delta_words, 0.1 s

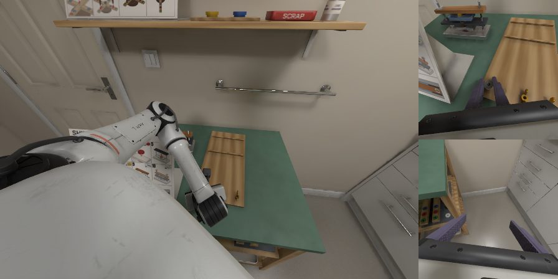R 483 588 -81, 38 71 60, 85 0 -53, 128. L -40 559 312, -19 74 65, 96 0 28, 25. Base. Head 42 42. Camera 1378, 0 67 74, 100 0 0

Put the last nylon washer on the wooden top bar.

R right 0 L up 13 tipaway 0 close 10 B500500500 E500500
